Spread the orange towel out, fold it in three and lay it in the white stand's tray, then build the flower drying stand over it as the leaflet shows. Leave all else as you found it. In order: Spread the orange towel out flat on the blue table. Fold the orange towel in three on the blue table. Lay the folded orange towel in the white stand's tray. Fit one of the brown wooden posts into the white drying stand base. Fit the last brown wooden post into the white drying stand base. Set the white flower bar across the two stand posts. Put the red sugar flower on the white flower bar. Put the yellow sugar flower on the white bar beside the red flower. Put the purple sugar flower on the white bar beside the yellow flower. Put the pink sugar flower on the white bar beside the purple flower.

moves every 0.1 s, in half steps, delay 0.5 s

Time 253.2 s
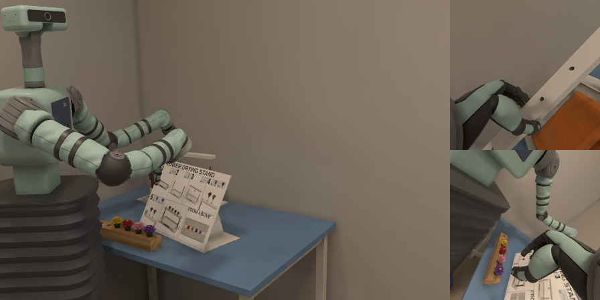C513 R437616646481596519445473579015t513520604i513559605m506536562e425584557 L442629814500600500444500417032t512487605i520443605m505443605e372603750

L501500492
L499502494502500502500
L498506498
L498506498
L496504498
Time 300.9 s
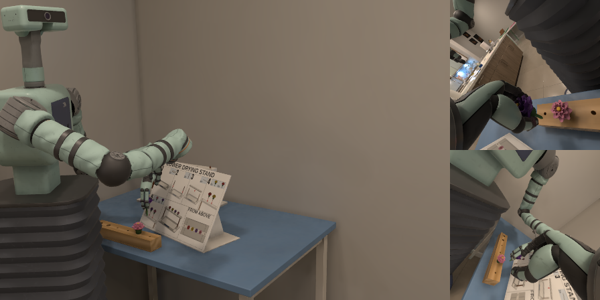C513 R437616645481596519445473579015t513520604i513559605m506536562e425584557 L420650692501600499489501599021t513480604i520446605m505447605e349621730

L463470592500470500500e448472518
L463470592500468500500e450472515
L463470592498468500500e456472513
L463470592498470500500e460472512
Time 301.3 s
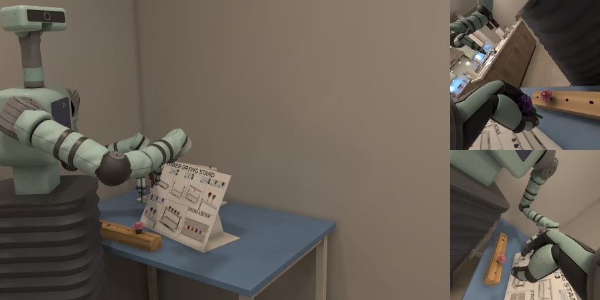C513 R437616646481596519445473579015t513520604i513559605m506536562e425584557 L413644713502600497465503594021t513480604i520446605m505447605e334616736

L466470591500470498500e469474511
L478472588500468500500e483480512
L495476584500468500500
L524482577502466500500
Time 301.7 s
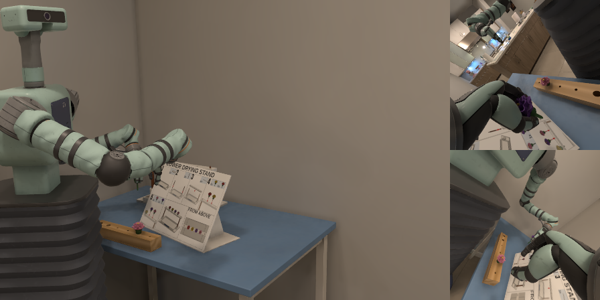C513 R437616646481596519445473579015t513520604i513559605m506536562e425584557 L405638734503600496444505582021t513480604i520446605m505447605e323609740

L550488572502466502500
L567490568502466504500
L573492567504466504500e570504526
L575494565504464502500t500497499i500501500e576506521
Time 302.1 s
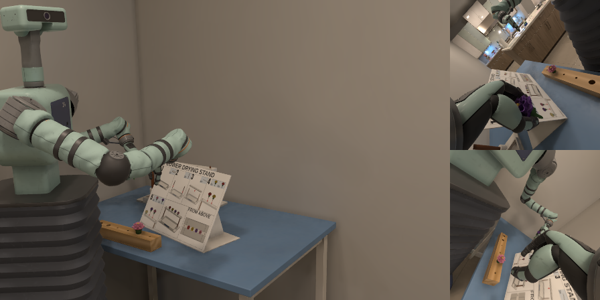C513 R437616646481596519445473579015t513520604i513559605m506536562e425584558 L399632755505600495426507567021t513480604i520446605m505447605e319604743

L575494565504464502500e576498521
L575492565504464502500e578490521
L573492565504464502500e581488517
L575492565504466502500
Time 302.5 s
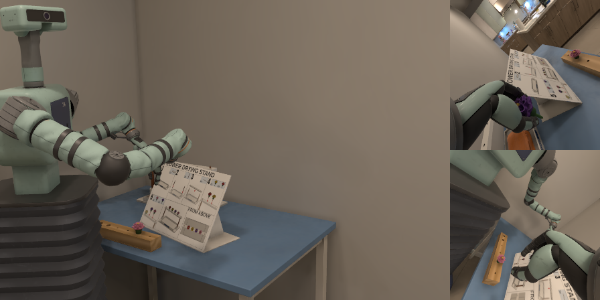C513 R437616646481596519445473579015t513520604i513559605m506536562e425584557 L410630772504600496411505545021t513480604i520446605m505447605e331603750

L575492565504466502500
L571492562504466502500t500496500i500503500m500503499
L566492556504468500500
L550494542504476500500
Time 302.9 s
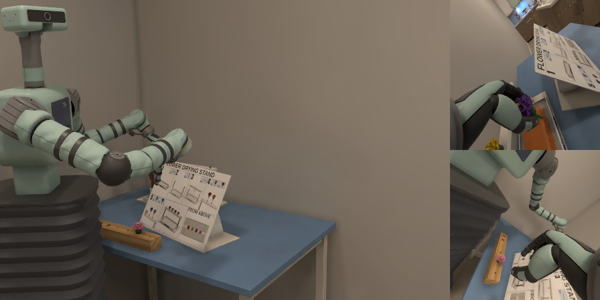C513 R437616646481596519445473579015t513520604i513559605m506536562e425584557 L427629787502600498402503520020t513480604i520446605m505447605e349601754

L531494526504486500500
L515494510504492500500
hold
hold
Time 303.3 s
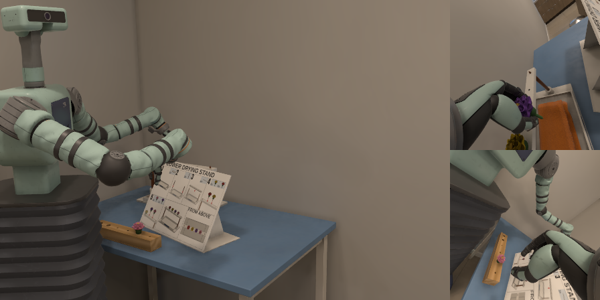C513 R437616646481596519445473579015t513520604i513559605m506536562e425584557 L443628802501600498400500494020t513480604i520446605m505448605e367595757

hold
hold
hold
hold
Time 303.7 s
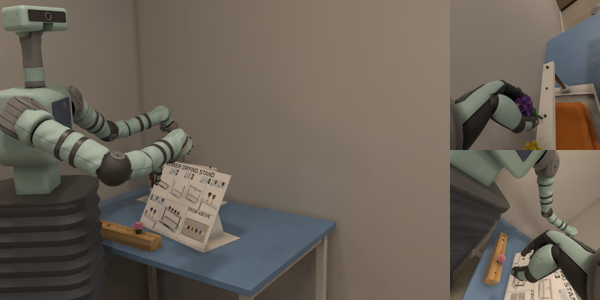C513 R437616646481596519445473579015t513520604i513559605m506536562e425584557 L449627808500600500401500484020t513480604i520446606m505448605e372592758

hold
hold
hold
hold
L498494496
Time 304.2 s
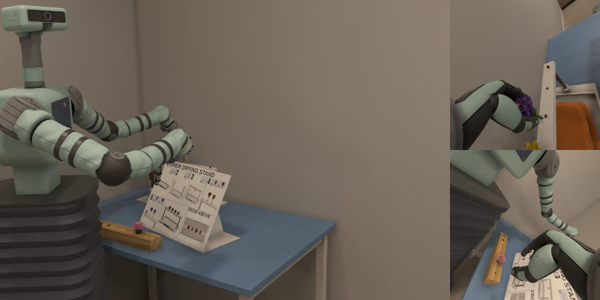C513 R437616646481596519445473579015t513520604i513559605m506536562e425584557 L449627808500600500401500484020t513480604i520446605m505448605e372592758

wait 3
L498498496
L502500496498500498500
L504500496
L504500496498500498500
L502504496498500496500
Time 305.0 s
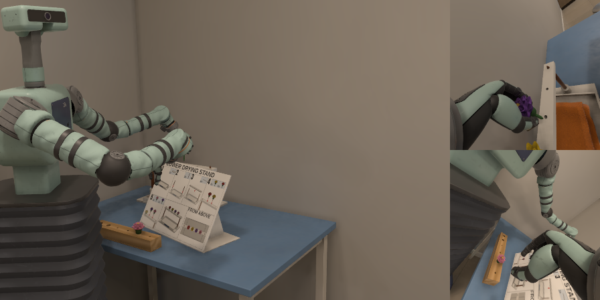C513 R437616646481596519445473579015t513520604i513559605m506536562e425584557 L449627807500600500401500484020t513480604i520446605m505448605e372592758

L498506498
L496506498
L496506498
L498508498
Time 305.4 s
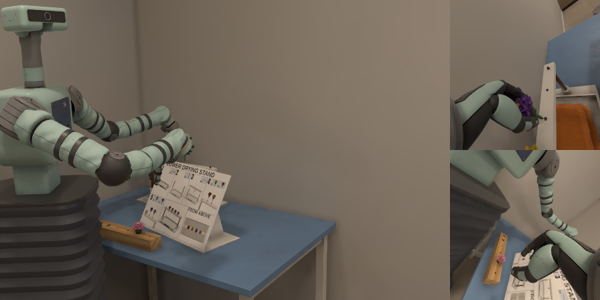C513 R437616646481596519445473579015t513520604i513559605m506536562e425584557 L451628807502600499401501484020t513480604i520446605m505448605e373592757

L498506498
L498506498
L498506498
L498506496
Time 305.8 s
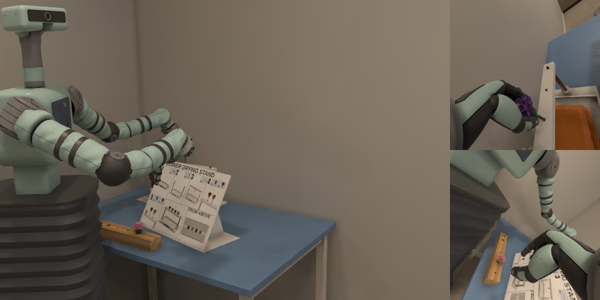C513 R437616646481596519445473579015t513520604i513559605m506536562e425584557 L451631807503600499401503484020t513480604i520446605m505448605e373593757

L496506496
L496506498
L498508498
L498508498
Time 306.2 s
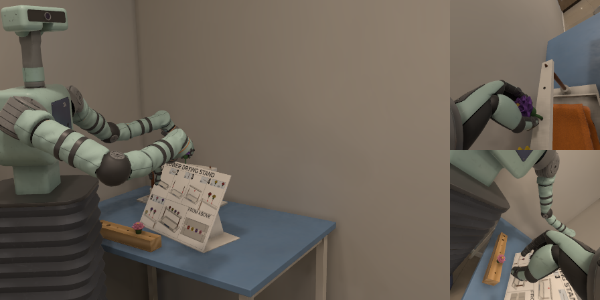C513 R437616646481596519445473579015t513520604i513559605m506536562e425584557 L451633807503600499401503484020t513480604i520446605m505448605e374594756

L498506498
L498506498
L496506498
L496506498
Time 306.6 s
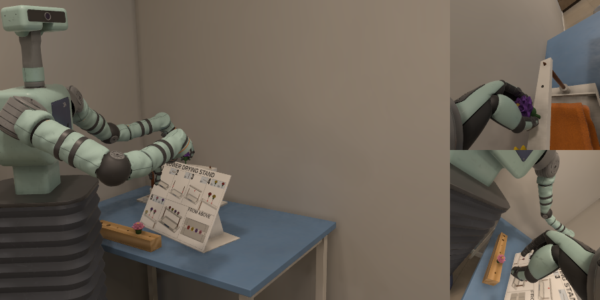C513 R437616646481596519445473579015t513520604i513559605m506536562e425584557 L451636807503600499401503484020t513480604i520446605m505448605e374594756

L498506498
L498504496
hold
L498496498
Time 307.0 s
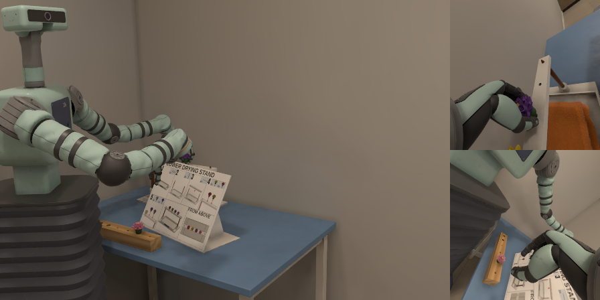C513 R437616646481596519445473579015t513520604i513559605m506536562e425584557 L451638807503600499401503484020t513480604i520446605m505448605e374595755

hold
hold
hold
Lt501498500i500501500m500501500
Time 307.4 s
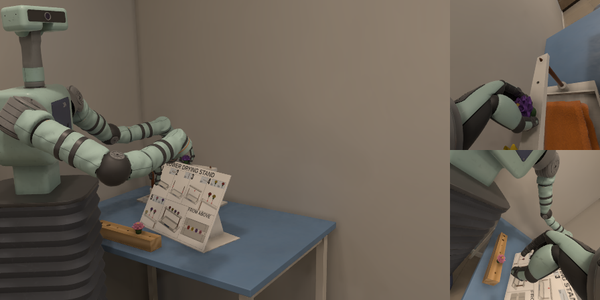C513 R437616646481596519445473579015t513520604i513559605m506536562e425584557 L451640807503600499401503484020t513480604i520446605m505448605e374595755

Lt499500500i500501500m500501500
Lt500501500i500499500m500499500
Lt500502500i500498500m500498500
Lt500502500i500497500m500497500
Lt500503500i500497500m500496500
Lt500509500i500490500m500489500
Lt500516500i500485500m500484500
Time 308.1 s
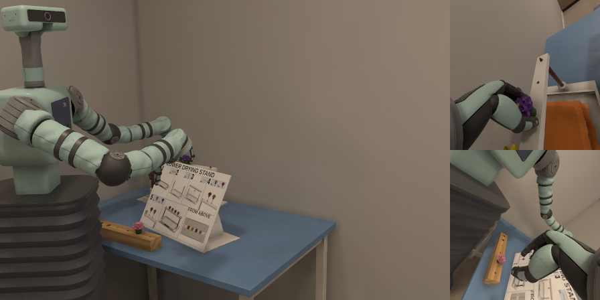C513 R437616646481596519445473579015t513520604i513559605m506536562e425584557 L451640807503600499401503484021t513481604i520446606m505448605e375595755

Lt500521499i500484500m500483500
Lt500519498
Lt500505500
Lt500496501
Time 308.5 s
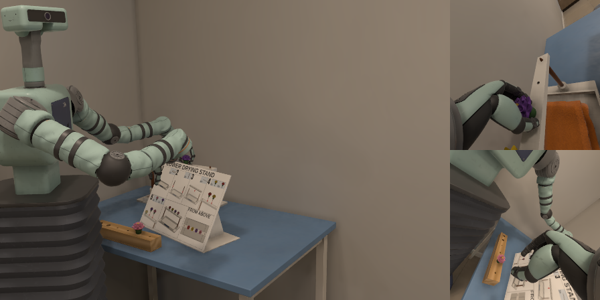C513 R437616646481596519445473579015t513520604i513559605m506536562e425584557 L451640807503600499401503484027t513483604i520443606m505444605e375595755

L496488498t500492501
L496476498
L496458496
L495440493500502498500
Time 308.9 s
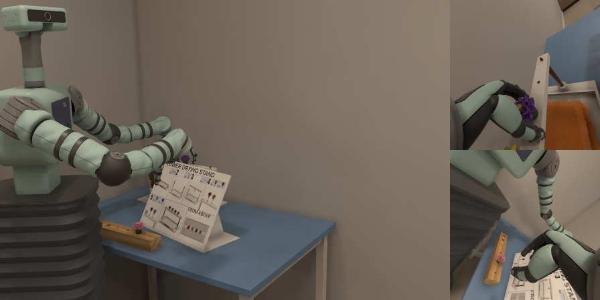C513 R437616646481596519445473579015t513520604i513559605m506536562e425584557 L451640807503600499401503484065t513504604i520426606m505427605e375595755

L482440484500508500500
L461454467500516500500
L443474449500524500500
L429492436498530500500e429532490
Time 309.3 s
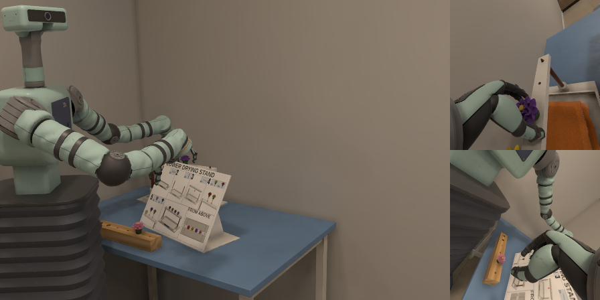C513 R437616646481596519445473579015t513520604i513559605m506536562e425584557 L451637807503600499401503484059t513497605i520426606m505426605e373595756

L419504429498534500500
L418508426498536500500
L418508426498536502500
L420508427498536502500
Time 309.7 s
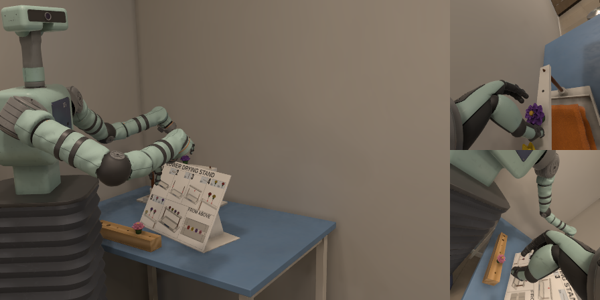C513 R437616646481596519445473579015t513520604i513559605m506536562e425584557 L445626802503600499400503492058t513496605i520426606m505426605e363596757

L420508427498536500500
L418508426498536500500e426510474
L418508424498536502500e431506470
L420508425498536502500e431500470
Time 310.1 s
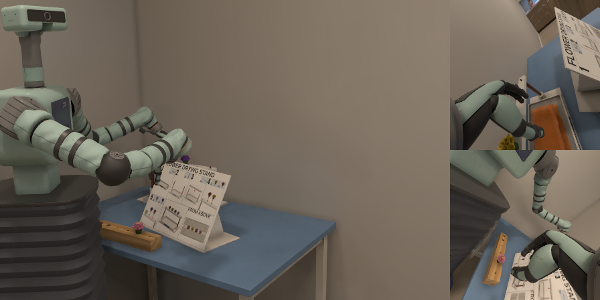C513 R437616646481596519445473579015t513520604i513559605m506536562e425584557 L428627787503600499402503518058t513496605i520426606m505426605e344602754

L430510424500536502500e441498471
L451518420500536502500e459504473
L478524413498536500500e481512476
L500532407498536500500e502522478
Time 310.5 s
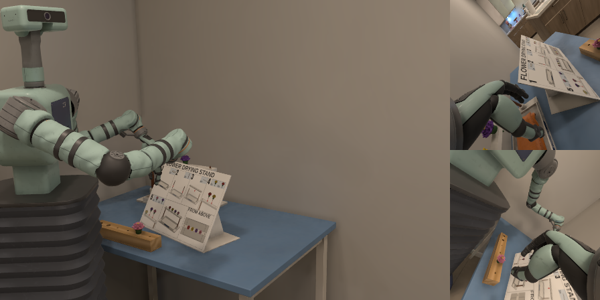C513 R437616646481596519445473579015t513520604i513559605m506536562e425584557 L411630771502600499410503543058t513496605i520426606m505426605e328604748

L515536405498536502500e518526480
L521536404500536500500e526528481
L523536402500534500500e531530479
L523536402500534500500e537532478
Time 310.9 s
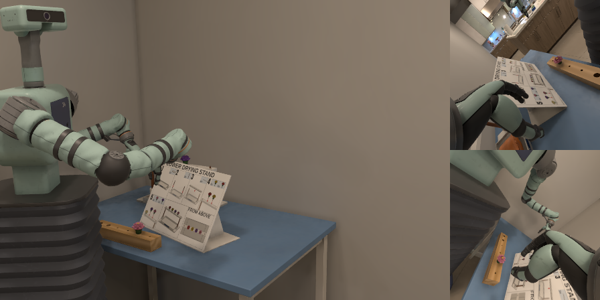C513 R437616646481596519445473579015t513520604i513559605m506536562e425584557 L398633754501600499425501566058t513496605i520426606m505426605e318606741

L521536404500536500500e539530476
L521536404500536500500e541530472
L521534406500534498500e546530469
L521534406498534498500e546530467
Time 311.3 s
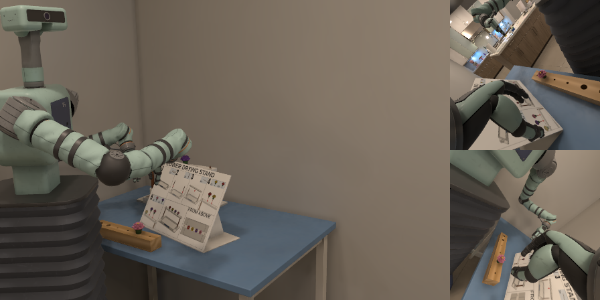C513 R437616646481596519445473579015t513520604i513559605m506536562e425584558 L401642733500600499446501584058t513496605i520426606m505426605e323612736

L521534406498534500500e550528465
L520532410500532500500e550524465
L514526425500526498500e542518468
L510518449500518498500e529512475
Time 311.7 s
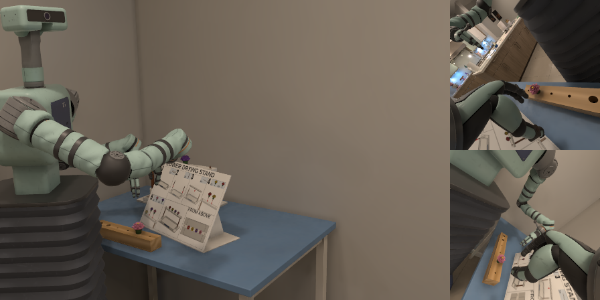C513 R437616646481596519445473579015t513520604i513559605m506536562e425583558 L407651712500600500470500595058t513496605i520426606m505426605e333619730

L505508472500510500500e518506486
L499500490500504500500
L498498498
hold
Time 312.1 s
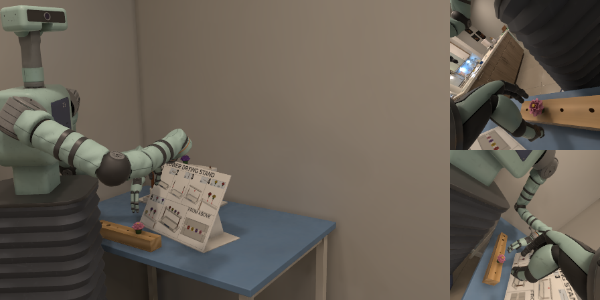C513 R437616645481596519445473579015t513520604i513559605m506536562e425584557 L412659692500600500495500600058t513496605i520426606m505426605e343624723

hold
hold
hold
hold
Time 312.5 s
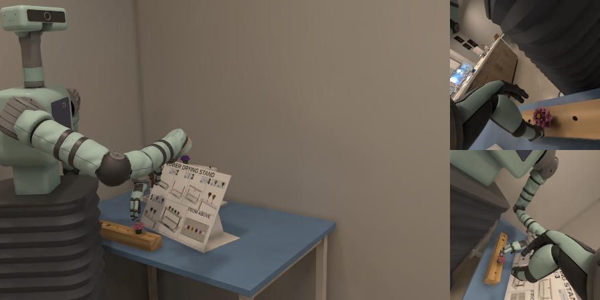C513 R437616645481596519445473579015t513520604i513559605m506536562e425584557 L413661687500600500502500600058t513496605i520426606m505426605e345625721

hold
hold
L498498502
hold
L498498500
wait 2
L498508498
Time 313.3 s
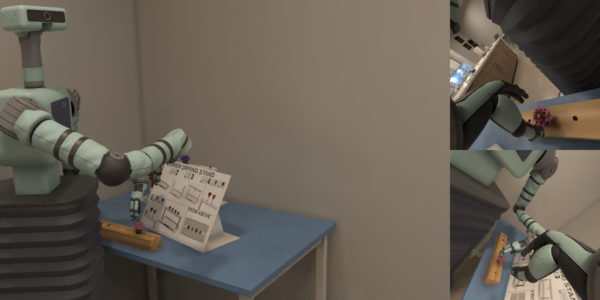C513 R437616645481596519445473579015t513520604i513559605m506536562e425584557 L413661687500600500502500600058t513496605i520426606m505426605e345625721

L498522498
L498538496
L498550496
L498550496e499510470
L498544498e501508472
L498528498
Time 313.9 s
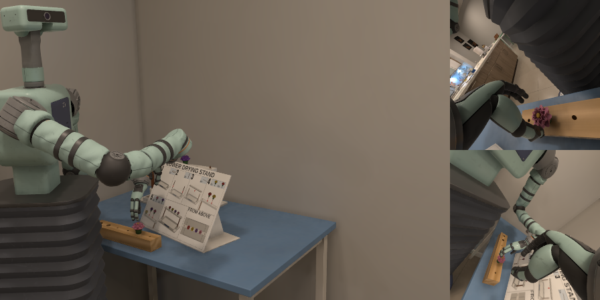C513 R437616645481596519445473579015t513520604i513559605m506536562e425584557 L413663687500600500502500600058t513496605i520426606m505426605e345625720

L498512498
L498504500
hold
hold
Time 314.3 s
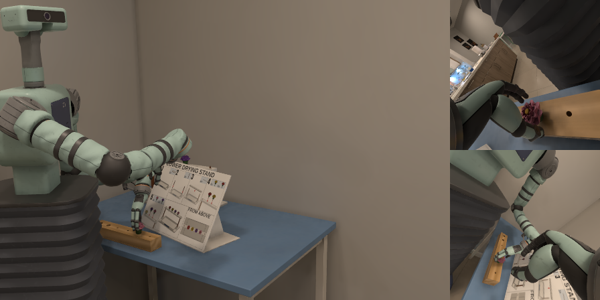C513 R437616645481596519445473579015t513520604i513559605m506536562e425584557 L413674686500600500502500600058t513496605i520426606m505426605e345627714

Lt500498500i500501500m500503500
Lt500495500i500503500m500505500
hold
Lt500495500i500503500m500505500
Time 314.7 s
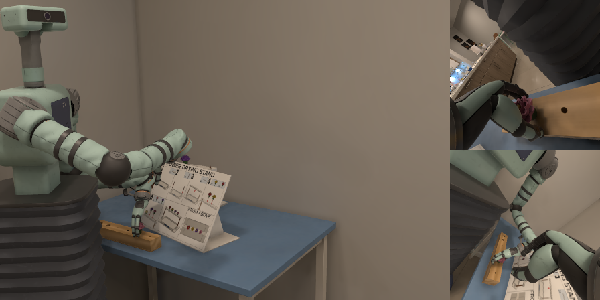C513 R437616645481596519445473579015t513520604i513559605m506536562e425584557 L413677686500600500502500600058t513496605i520426606m505426605e345627713

Lt500496500i500503500m500505500
Lt500496500i500504500m500505500
Lt500496500m500505500
Lt500496500i500504500m500505500
Lt500496500i500505500m500505500
Lt500496500i500505500m500505500
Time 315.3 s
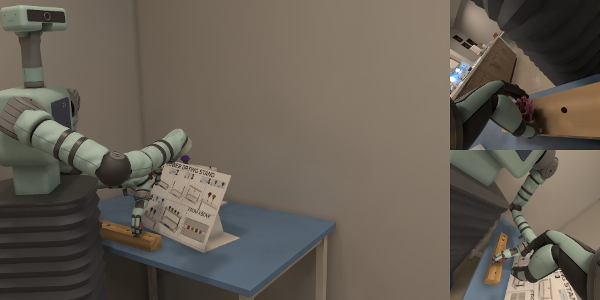C513 R437616645481596519445473579015t513520604i513559605m506536562e425584557 L413677686500600500502500600049t513491605i520429606m505431605e345627713

Lt500496500i500506500m500505500
Lt500496500i500507500m500505500
Lt500496500i500507500m500505500
Lt500496500i500507500m500505500
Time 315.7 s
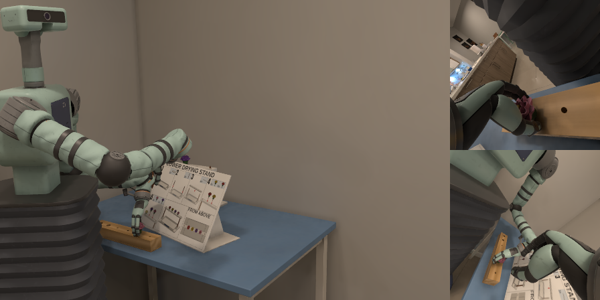C513 R437616645481596519445473579015t513520604i513559605m506536562e425584557 L413677686500600500502500600039t513487605i520433606m505437605e345627713

Lt500495500i500507500m500505500
Lt499500500i500502500m500506500
Lt500496499i499503499m500502499
Lt501494498i499504498
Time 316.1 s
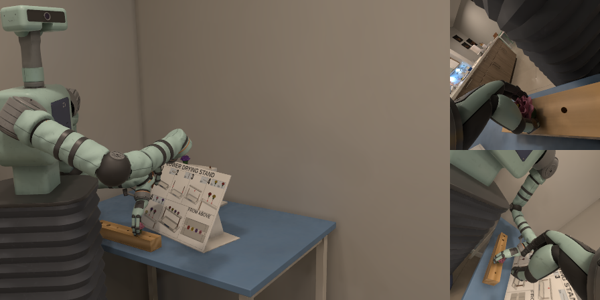C513 R437616645481596519445473579015t513520604i513559605m506536562e425584557 L413677686500600500502500600028t513483605i520440606m505443605e345627713

Li499503499
L498498500
Lt500496500m500502499
hold
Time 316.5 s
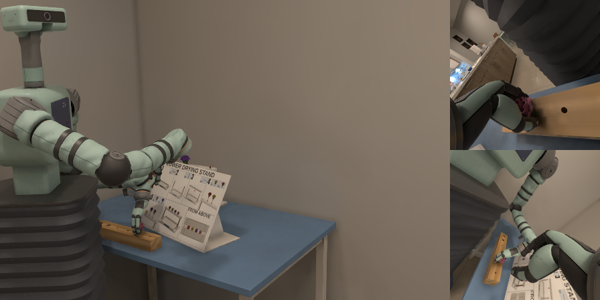C513 R437616645481596519445473579015t513520604i513559605m506536562e425584557 L413677686500600500502500600023t513482605i521445606m505447606e345627713

hold
L498492500
L498484500
L498472500
L498462500
